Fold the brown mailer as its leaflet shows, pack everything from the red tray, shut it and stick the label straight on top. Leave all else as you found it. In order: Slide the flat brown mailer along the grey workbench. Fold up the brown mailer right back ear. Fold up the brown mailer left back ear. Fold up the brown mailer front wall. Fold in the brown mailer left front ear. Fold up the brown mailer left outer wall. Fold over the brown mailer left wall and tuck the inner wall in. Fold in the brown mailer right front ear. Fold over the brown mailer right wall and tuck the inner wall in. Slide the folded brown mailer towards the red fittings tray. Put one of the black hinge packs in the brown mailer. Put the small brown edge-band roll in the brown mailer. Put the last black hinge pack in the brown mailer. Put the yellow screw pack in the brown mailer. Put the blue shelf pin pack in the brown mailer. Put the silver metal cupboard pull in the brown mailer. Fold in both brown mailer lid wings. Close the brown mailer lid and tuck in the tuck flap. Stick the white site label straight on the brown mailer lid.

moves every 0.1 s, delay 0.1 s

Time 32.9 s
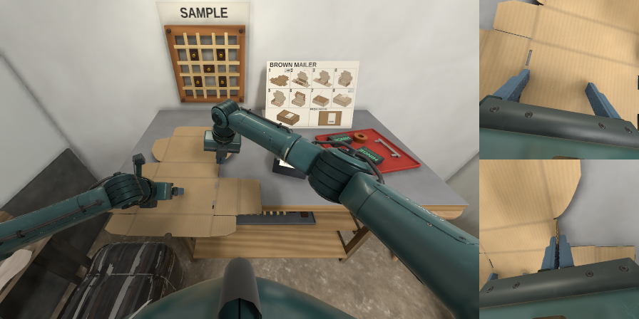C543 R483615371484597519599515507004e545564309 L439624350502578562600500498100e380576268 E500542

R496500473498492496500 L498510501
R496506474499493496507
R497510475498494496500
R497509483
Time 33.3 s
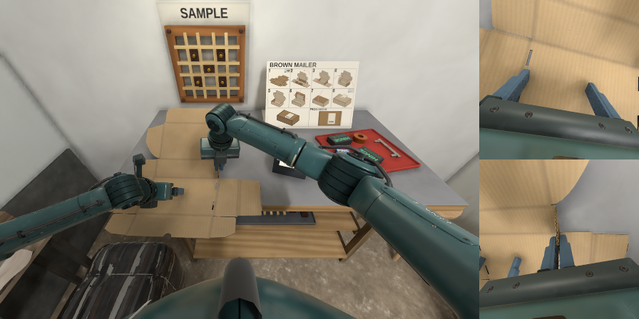C543 R483614362489597519598508516005e550566310 L439624350502578563600500498100e380576269 E500542

R497507492498498498500
hold
hold
R498507492e503501500
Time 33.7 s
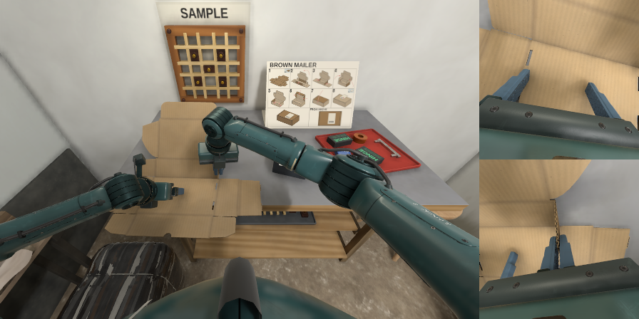C543 R482615359491598519598506517005e551567309 L439624350502578563600500498100e380576269 E500542

R498509488498499500500
R498508490
hold
R497504497
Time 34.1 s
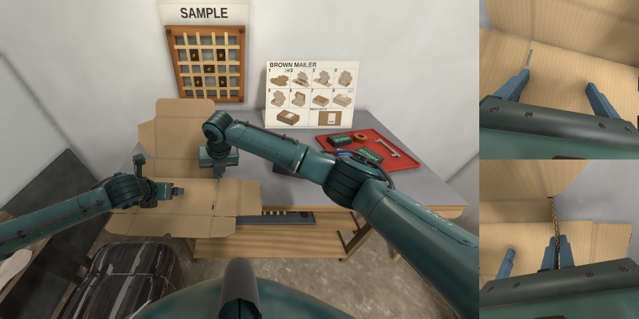C543 R482616356491598519598506517005e552568309 L439624350502578563600500498100e380576269 E500542

hold
R497504498499499500490
R498506496505499499500
R498508494512498499500
